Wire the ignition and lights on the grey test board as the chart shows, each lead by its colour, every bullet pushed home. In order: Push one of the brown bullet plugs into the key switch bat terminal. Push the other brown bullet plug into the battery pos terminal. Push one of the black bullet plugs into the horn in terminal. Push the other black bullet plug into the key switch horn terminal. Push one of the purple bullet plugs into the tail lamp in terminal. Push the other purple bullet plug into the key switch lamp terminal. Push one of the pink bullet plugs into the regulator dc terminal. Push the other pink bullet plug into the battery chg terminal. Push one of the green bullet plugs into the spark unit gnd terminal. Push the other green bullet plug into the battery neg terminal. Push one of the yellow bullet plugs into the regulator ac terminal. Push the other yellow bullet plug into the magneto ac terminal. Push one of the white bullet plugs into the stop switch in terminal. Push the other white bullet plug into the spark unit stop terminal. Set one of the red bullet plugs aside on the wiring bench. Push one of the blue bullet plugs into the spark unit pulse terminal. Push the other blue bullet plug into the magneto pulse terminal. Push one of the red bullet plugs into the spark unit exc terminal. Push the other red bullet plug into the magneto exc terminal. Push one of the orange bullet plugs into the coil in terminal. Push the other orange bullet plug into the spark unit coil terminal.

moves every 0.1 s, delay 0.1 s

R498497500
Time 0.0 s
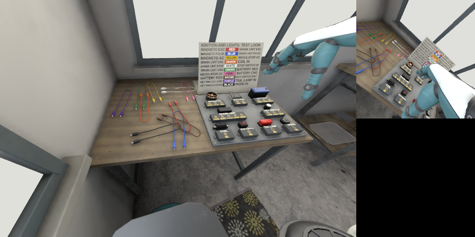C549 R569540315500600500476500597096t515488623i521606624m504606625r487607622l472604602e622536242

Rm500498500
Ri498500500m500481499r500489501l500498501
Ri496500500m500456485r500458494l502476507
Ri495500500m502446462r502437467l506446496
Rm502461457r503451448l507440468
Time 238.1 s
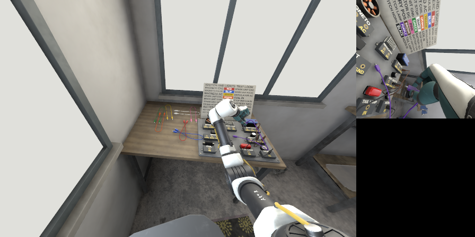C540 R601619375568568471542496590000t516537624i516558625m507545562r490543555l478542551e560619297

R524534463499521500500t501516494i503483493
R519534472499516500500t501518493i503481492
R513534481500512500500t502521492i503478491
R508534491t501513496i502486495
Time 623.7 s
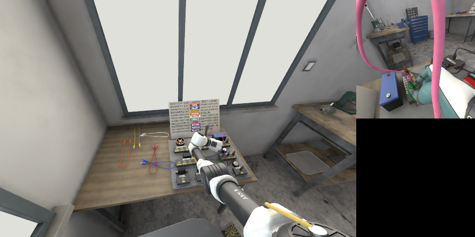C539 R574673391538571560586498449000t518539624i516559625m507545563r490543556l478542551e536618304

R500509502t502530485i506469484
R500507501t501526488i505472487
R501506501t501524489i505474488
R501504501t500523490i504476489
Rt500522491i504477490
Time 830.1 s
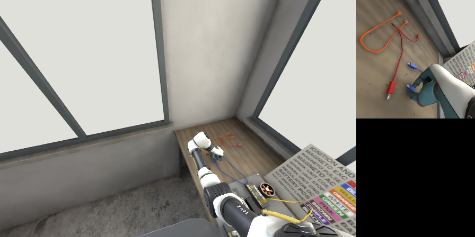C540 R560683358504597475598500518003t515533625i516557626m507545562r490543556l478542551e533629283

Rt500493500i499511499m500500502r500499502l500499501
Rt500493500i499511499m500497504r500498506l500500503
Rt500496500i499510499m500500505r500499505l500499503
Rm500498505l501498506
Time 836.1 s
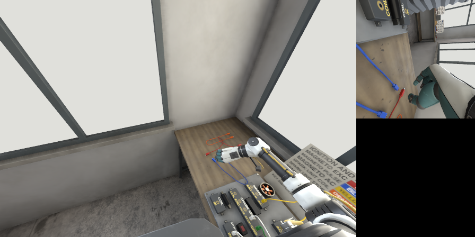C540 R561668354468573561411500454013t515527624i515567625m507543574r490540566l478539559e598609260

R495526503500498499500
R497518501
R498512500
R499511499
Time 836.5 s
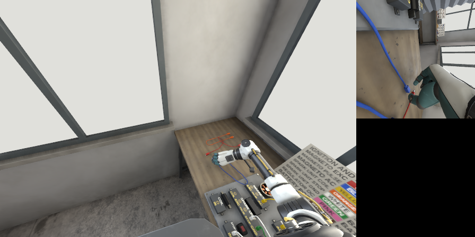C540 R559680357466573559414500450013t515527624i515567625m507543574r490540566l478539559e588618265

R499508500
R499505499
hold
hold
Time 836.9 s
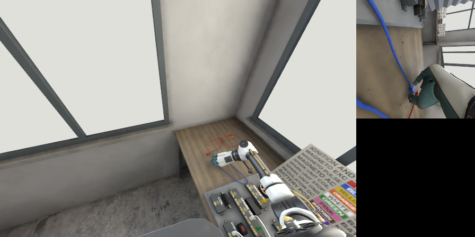C540 R559683357466573559413500450013t515527624i515567625m507543574r490540566l478539559e585620267

R500499498
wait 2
Rt500505500i500495500
hold
Rt500505500i501494500
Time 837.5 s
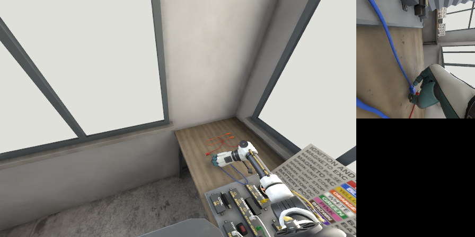C540 R559684357466573559413500450009t515529624i515564626m507543574r490540566l478539559e585620267

Rt500504500i501494500
Rt500504500i501494500
Rt500504500i501494500
Rt500502499i500497499
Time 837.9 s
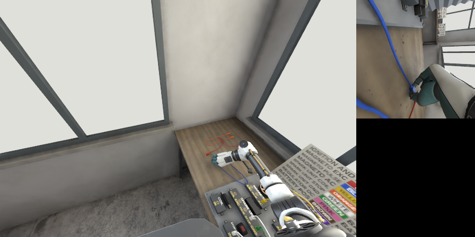C540 R559684357466573559413500450002t515534625i516558626m507543574r490540566l478539559e585620267

Rt500506498i501493497m500500499r500500499l501500499
Rt501511496i502489495m500500497r500500497l501500497
Rt501508497i502492497
Rt501506498i501494498m500500497r500500497l500500497
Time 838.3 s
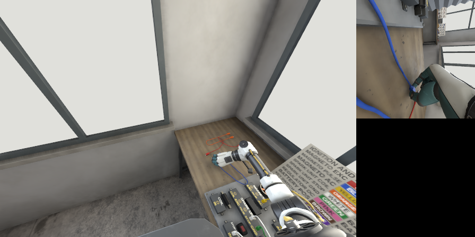C540 R559684357466573559413500450001t515535624i516557625m507543572r490540564l479539557e585620267

Rm500500497r500500497
Rm500500497r500500497l500500498
Rm500500497l500501498
hold
Rt501507498m500500497r500501499l500501499
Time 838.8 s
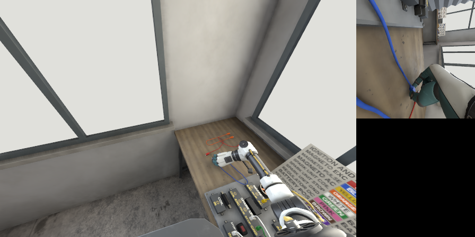C540 R559684357466573559413500450001t515534624i516557625m507544568r490540560l479540554e585620267

R499496497500500499500t501508498i501493498r500501498l500501498
R499492497499500499500m500501497
R500486496497500498500r500501498
R500481495495501497500i501492497m500501498
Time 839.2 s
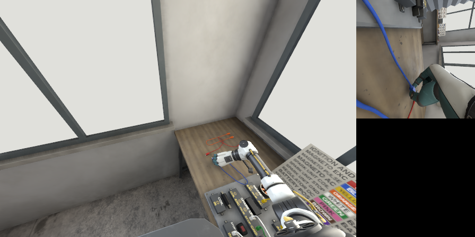C540 R559682357467574558413500450001t515535624i516557625m507544564r490541558l478541552e586619266

R500473492493502495500r499501499l500501499
R500468489489502494500
R500465483485503492500
R501465479481505490500t501509497i501491497r500501499
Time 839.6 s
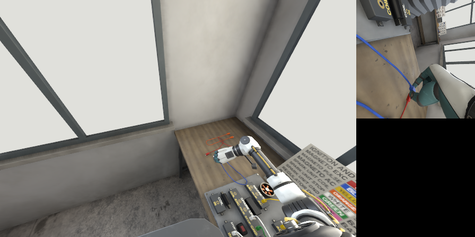C540 R559672354473583549412500452002t515534624i516557625m507545563r490542557l478542551e591616264

R502466472477506488500t501508498i501492498
R503469466473508486500t501510497i502491497r500501499
R504474462471509487500t501511497i502488496
R506480460471511488500t501513496i502486495
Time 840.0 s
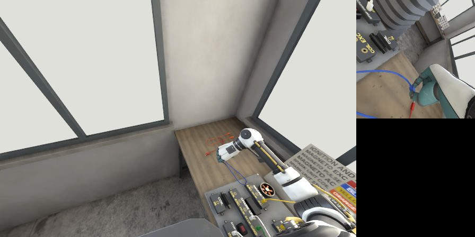C540 R561659342491597521408500460001t515535624i516557625m507545563r490543556l478542551e597609264

R508486458472511490500t501515495i502485494
R510492457473511491500t502517494i503483493
R512497456475509492500
R514501456477508493500t503515495i503486494
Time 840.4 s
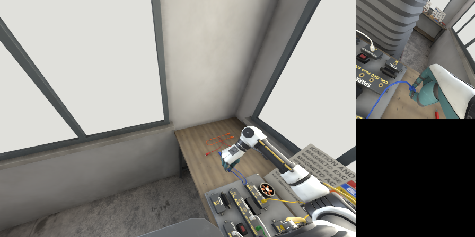C540 R564654324504599484404500474001t515535624i516556625m507545563r490543556l478542551e601604263

R514504458480506495500t502509497i502491497
R515506459483505496500t502507498i501493498
R514508460485503497500
R514509462487502497500
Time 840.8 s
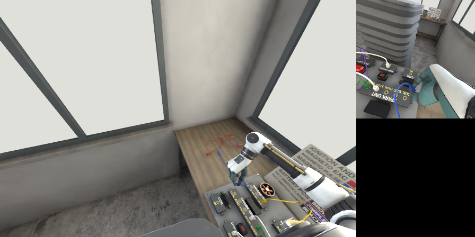C540 R570656307508591458402500481002t515535624i516557626m507545563r490543556l478542551e607598259

R512509466489502498500
R512510468491502498500
R510511472493501498500
R508513477494501498500
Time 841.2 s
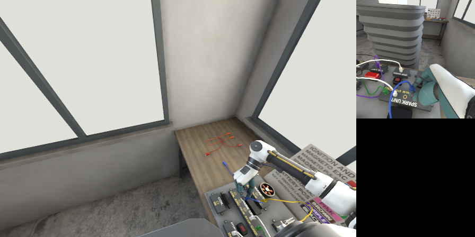C540 R575660294509583445401500483002t516535624i516557626m507545563r490543556l478542551e611592255

R505513484496500499500
R503514489
R501513493499500500500
R500511496
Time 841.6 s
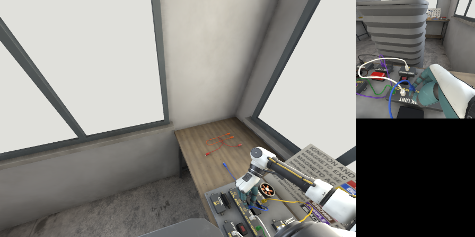C540 R577665289510580441401500484002t516535624i516557626m507545563r490543556l478542551e610594252

R499507498
R500504498
R500502498
hold
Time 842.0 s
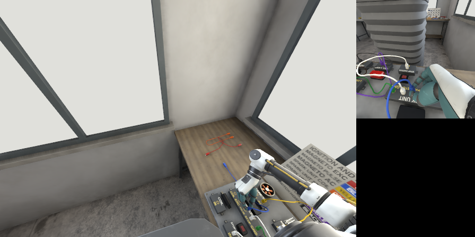C540 R577668288509580440401499484002t516535624i516557626m507545563r490543556l478542551e608599251

hold
hold
R498501498
R497503498t500506498
R497504498i501493497m500500501r500500501l501499501
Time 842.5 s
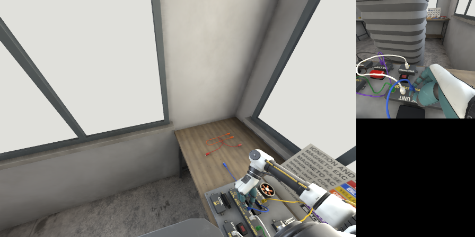C540 R577669289509580440401499484002t516535624i516557626m507545563r490543556l478542551e607600250

R498505498i501493498
R499504498i501494498
R499503498
Rm500500501
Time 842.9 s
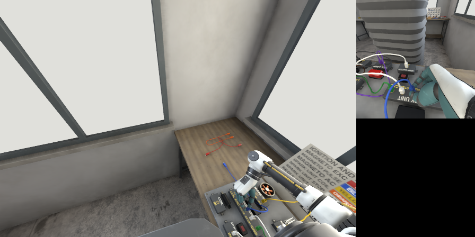C540 R576671289509580440401499484002t515535624i516557626m507545564r490543557l479541552e606603250

Rr500500501
Rt501505499
hold
hold
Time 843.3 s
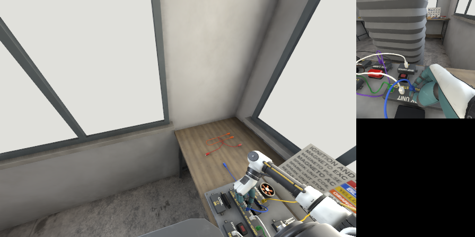C540 R576671289509580440401499484002t515534624i516557625m507545565r490542558l479541552e605603250

R500500498t501508498i501492497r500500499
R500501499500500501500t501509497i501491497m500500499
R500501501500500502500l500500499
R501501501500500502500r500501499
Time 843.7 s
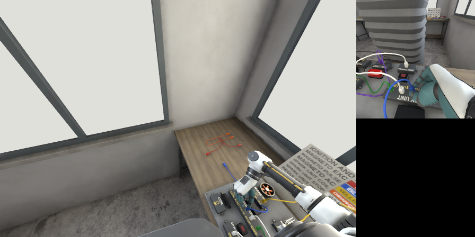C540 R576671289509580440401498484001t516535624i516557625m507545564r490542557l479541552e605604250

R501502501
hold
Rt500510497i502488496m500500499l500501500
Rt500512496i502486495
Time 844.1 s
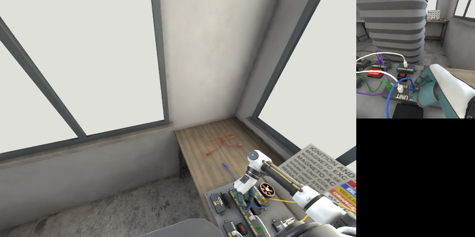C540 R576672290507580440401497484001t516535624i516557625m507545564r490543557l478541551e604605251

Rt501515495i503484494
Rt501517495i503482493
Rt501519494i504480492
R500501498t502526489i505473487
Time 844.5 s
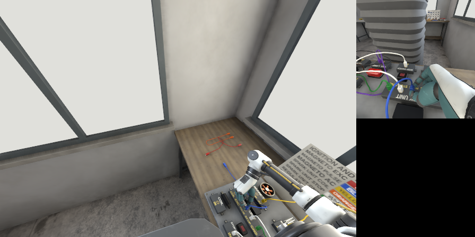C540 R577672290507580440401497484000t516536624i516557625m507545563r490543556l478542551e604605251

R501503498t502527488i504472485
R501504497t503525489i501474487r500500499
R501505497t504527488i504472485
R501505497
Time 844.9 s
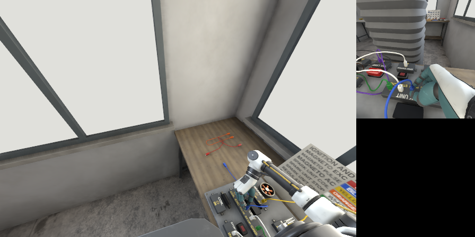C540 R577672290507580440401497484000t515536624i517556625m507545563r490543556l478542551e604606251

R501504498
hold
hold
hold
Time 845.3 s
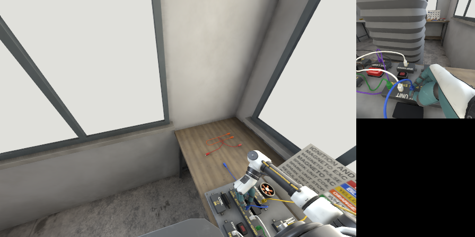C540 R577673290507579440401497484000t516536624i516556625m507545563r490543556l478542551e603607251

R501504497t504533484i506468482
Rt505534483i507467481
R500505497i507466480
hold
R500505496t504534482
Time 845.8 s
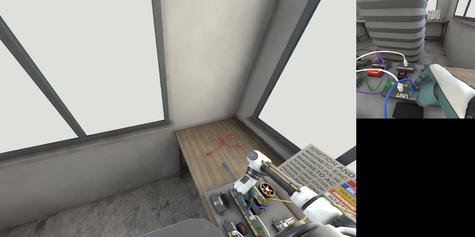C540 R577673290507580440401497484000t516536624i516556625m507545563r490543556l478542551e603607251

hold
hold
R501503497
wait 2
R500501497t503529486i506470483
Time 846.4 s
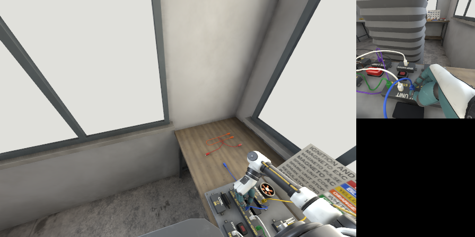C540 R577674290507580440401497484000t516536624i516556625m507545563r490543556l478542551e603607251

R500499497t503526488i505472486
Rt503525489i505474487
R500498498t503523490i504476488
Rt503522491i504477489
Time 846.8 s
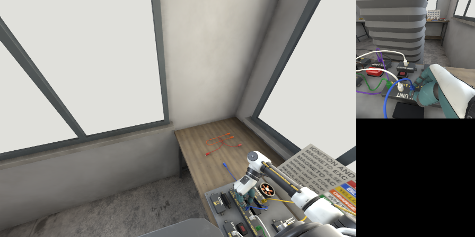C540 R577673289507580440401497484000t515536624i516556625m507545563r490543556l478542551e603607250

Rt502518493i503480491
Rt503519493i503479491
Rt503520493i501478490
hold
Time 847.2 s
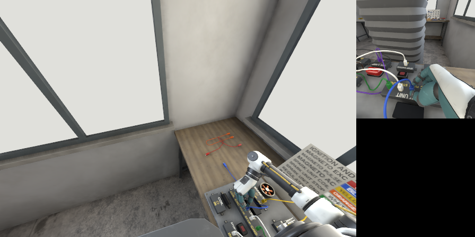C540 R577673289507580440401497484000t515536623i520557626m507545563r490543556l478542551e603606250

Rt505516494i501481492
Rt505510497i500488495
Rt503505499i500494498
Rt499500500i500499500
Rt500498500i501501500
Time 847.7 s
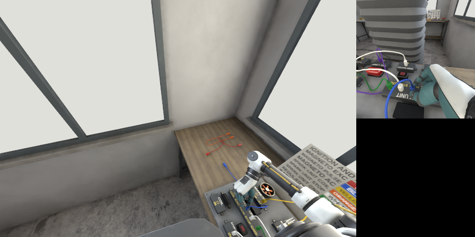C540 R577673289507580440401497484001t514535624i517558626m507545563r490543556l478542551e603606250

Rt500496500i500503500
Rt500492500i499508499m500499503r500499502l500499501
Rt501494500i498508499m500499507r500500504l501498505
Ri498505500m500498507r500499505l500499503
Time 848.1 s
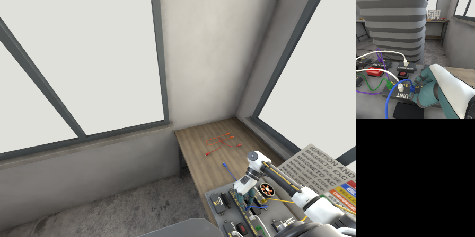C540 R577673289507580440401497484007t514531624i518562626m507545564r490543556l478542551e603606250

Rm499500506r500499503l501499505
Rm499500504r500497504l500499504
R500499499i499499500
R499496501m500500502r500499503l500500502
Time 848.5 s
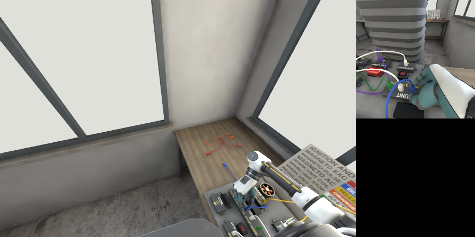C540 R577673289507580440401497484013t515527624i516567626m506543572r490541562l479540557e603606250

R499493504r500500502
R498489508501500500500r500500502l501500501
R497484512502500500500
R495478517505499500500
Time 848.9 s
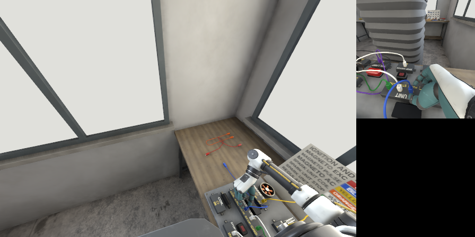C540 R577671292507580440401497484013t515527624i515567626m506543574r490540565l479540559e603606252

R494474521507499500500
R494473526511498500500
R494473530515498501500
R494476534519496503500
